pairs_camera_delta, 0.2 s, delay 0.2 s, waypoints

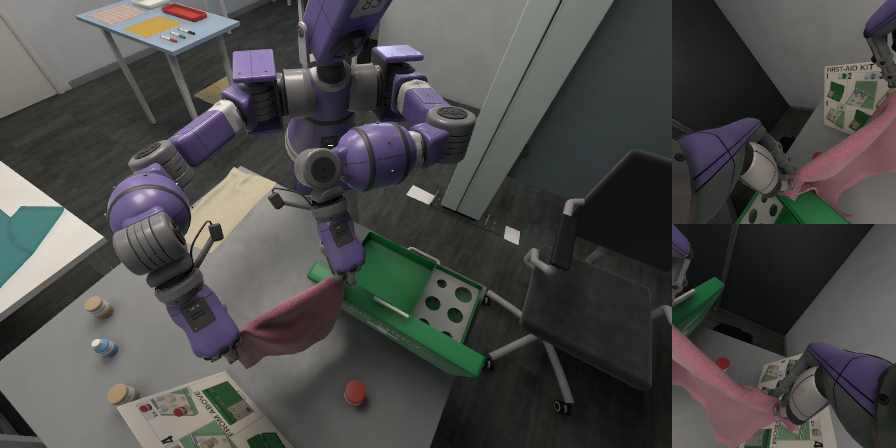R -179 205 529, -1 61 79, 61 63 -48, 2, tips 13 32 125, 24 49 125, 6 50 125, -10 43 56. L 3 104 608, -1 61 79, -48 -69 53, 1, tips 13 -35 125, 23 -50 125, 6 -52 125, -10 -43 56. Base. Camera 1648, 1 -61 -79

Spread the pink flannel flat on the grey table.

R: position x=+0 y=+0 z=+0 grip=-2 thumb thumb_x=+4 thumb_y=+19 thumb_z=-6 index index_x=-3 index_y=-9 index_z=-3 middle middle_x=-1 middle_y=-8 middle_z=-4 ring ring_x=+0 ring_y=+0 ring_z=+0 | L: position x=+0 y=+0 z=+0 rotation rx=-0.2 ry=+0.1 rz=-0.1 grip=-1 thumb thumb_x=+4 thumb_y=-21 thumb_z=-7 index index_x=-3 index_y=+10 index_z=-4 middle middle_x=-1 middle_y=+8 middle_z=-4 ring ring_x=+0 ring_y=+1 ring_z=+1 | base forward=+0 left=+2 turn_left=-0.8
